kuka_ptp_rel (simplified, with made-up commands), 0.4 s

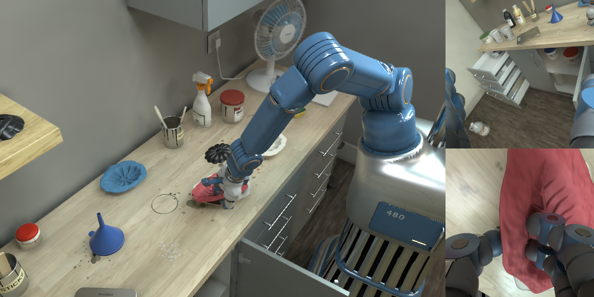R joints 8 49 -46 113 4 7 99, 321 -507 48, -5 -32 -95, -74 -62 25, 9, tips 0 -16 113, 15 15 115, -15 16 115. L joints 3 11 -18 146 92 60 -100, 376 95 331, 51 -83 -23, -82 -39 -42, 115, tips 0 72 116, 15 -71 117, -15 -71 117. Torso joints 204. Camera 1006 -164 912, -67 -34 -66, -46 89 1

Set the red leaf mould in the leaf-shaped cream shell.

R: PTP_REL {A1 -2.30, A2 0.50, A3 -0.56, A4 1.55, A5 -1.37, A6 -2.34, A7 -1.55}
R: GRIP(0.0)
R: SET_index({index_x -0.9, index_y -2.0, index_z -1.0})
R: SET_middle({middle_x 0.1, middle_y -1.8, middle_z 0.2})
L: PTP_REL {A1 0.02, A2 0.04, A3 -0.01, A4 -0.05, A5 -0.03, A6 0.03, A7 0.03}
